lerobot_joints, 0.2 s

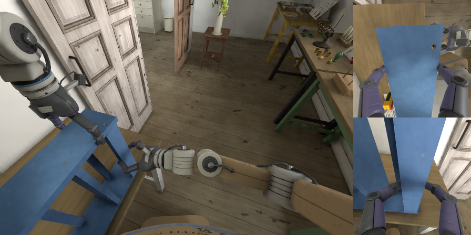R joints 35 6 -73 91 -15 -22 127, 346 179 186, 29 89 -36, 95 -31 1, 43, tips 0 -28 145, 0 31 145. L joints 139 33 -121 123 -66 33 -115, 323 243 356, 0 -1 -100, -35 -94 1, 102, tips 0 59 147, 0 -60 147. Torso joints 604. Base. Camera 94 -2 671, 66 -2 -75, -4 -100 0
{"right_j1.pos": 34.5, "right_j2.pos": 6.4, "right_j3.pos": -72.6, "right_j4.pos": 90.8, "right_j5.pos": -15.0, "right_j6.pos": -21.9, "right_j7.pos": 126.9, "right_grip.pos": 34, "right_thumb_x.pos": 0.0, "right_thumb_y.pos": -27.7, "right_thumb_z.pos": 144.9, "right_index_x.pos": 0.0, "right_index_y.pos": 31.4, "right_index_z.pos": 145.0, "left_j1.pos": 139.2, "left_j2.pos": 32.8, "left_j3.pos": -120.9, "left_j4.pos": 122.7, "left_j5.pos": -66.3, "left_j6.pos": 32.5, "left_j7.pos": -114.7, "left_grip.pos": 81, "left_thumb_x.pos": 0.0, "left_thumb_y.pos": 58.9, "left_thumb_z.pos": 146.5, "left_index_x.pos": 0.0, "left_index_y.pos": -60.2, "left_index_z.pos": 146.8, "t1.pos": 603.7, "forward.pos": 0.0, "left.pos": 0.0, "turn_left.pos": 0.0}

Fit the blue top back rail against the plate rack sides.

{"right_j1.pos": 30.2, "right_j2.pos": 4.5, "right_j3.pos": -73.8, "right_j4.pos": 92.9, "right_j5.pos": -5.6, "right_j6.pos": -29.2, "right_j7.pos": 122.3, "right_grip.pos": 22, "right_thumb_x.pos": 0.0, "right_thumb_y.pos": 8.7, "right_thumb_z.pos": 128.7, "right_index_x.pos": 0.0, "right_index_y.pos": -21.2, "right_index_z.pos": 114.4, "left_j1.pos": 138.7, "left_j2.pos": 32.6, "left_j3.pos": -121.1, "left_j4.pos": 122.7, "left_j5.pos": -66.1, "left_j6.pos": 32.1, "left_j7.pos": -114.9, "left_grip.pos": 69, "left_thumb_x.pos": 0.0, "left_thumb_y.pos": 14.9, "left_thumb_z.pos": 141.7, "left_index_x.pos": 0.0, "left_index_y.pos": 7.9, "left_index_z.pos": 131.1, "t1.pos": 603.5, "forward.pos": 0.1, "left.pos": 0.0, "turn_left.pos": 0.0}
